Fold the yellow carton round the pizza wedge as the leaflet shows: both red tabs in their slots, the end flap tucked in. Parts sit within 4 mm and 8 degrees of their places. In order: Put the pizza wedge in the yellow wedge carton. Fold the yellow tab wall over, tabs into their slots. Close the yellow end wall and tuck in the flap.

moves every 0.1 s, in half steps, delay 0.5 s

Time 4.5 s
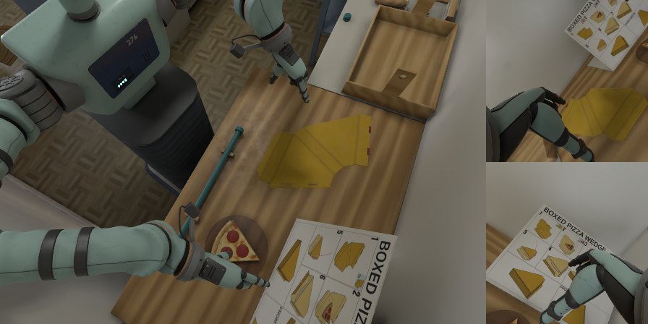C568 R496642242539592507580470449061t513489603i513589604m505537562e393578253 L525627342500600500420500560061t513511603i513411604m505463563e528601426

R448536508514488519500e513500502
R468518506509492513500e513500502
R487506503e508504501
Re506502500
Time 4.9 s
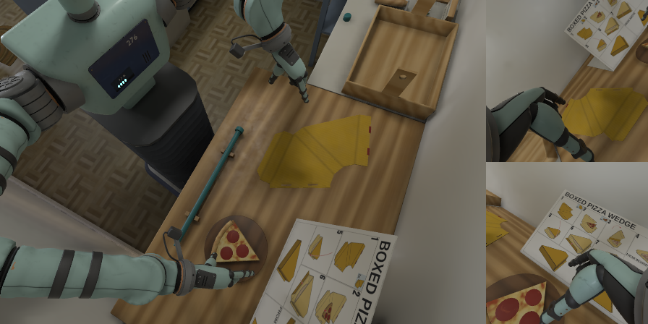C568 R484661245525592531592487464061t513489603i513589604m505537562e395579253 L525627342500600500420500560061t513511603i513411604m505463563e528601426

hold
hold
hold
hold
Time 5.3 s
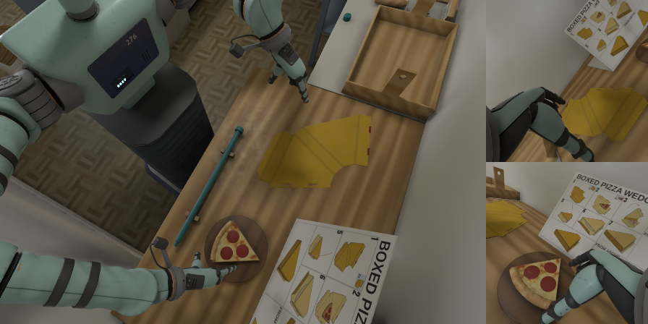C568 R476666246514591539595499469061t513489603i513589604m505537562e396579254 L525627342500600500420500560061t513511603i513411604m505463563e528601426

R500494503
R500492503
hold
hold
hold
